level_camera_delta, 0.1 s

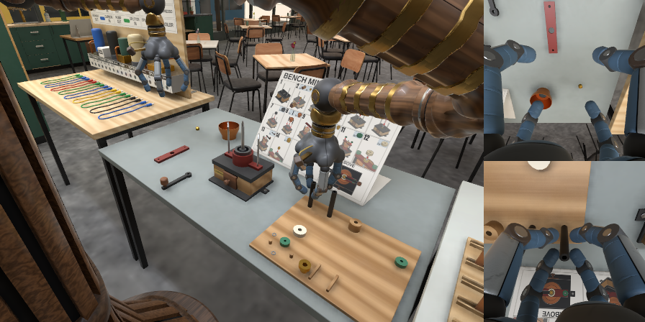R 210 484 640, 0 100 0, -5 0 100, 30, tips 0 -25 179, 25 0 178, 0 25 179, -25 0 179. L -295 295 1035, 0 100 0, -100 0 -5, 115, tips 0 67 179, 67 0 179, 0 -67 179, -67 0 179. Base. Camera 1343, 0 52 85, 100 0 0

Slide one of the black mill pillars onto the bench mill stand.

R500500500500500500489t500506500i496500501m500494500r506500500 L500500500500500500501t500500500i500500500m500500500r500500500 B500500500
